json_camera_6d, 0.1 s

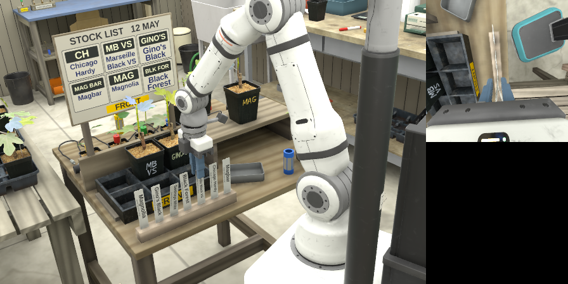R -42 84 1334, 6 88 47, 55 37 -75, 18. Base. Camera 822, -7 -89 -45
{"arm": {"position": [-0.042, 0.084, 1.334], "rotation": [0.835, -0.301, 0.462, 0.548, 0.365, -0.752], "gripper": 0.018}, "base": [0.000, 0.000, 0.000]}

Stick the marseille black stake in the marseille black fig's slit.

{"arm": {"position": [-0.042, 0.084, 1.334], "rotation": [0.835, -0.301, 0.462, 0.548, 0.366, -0.752], "gripper": 0.000}, "base": [0.000, 0.000, 0.000]}
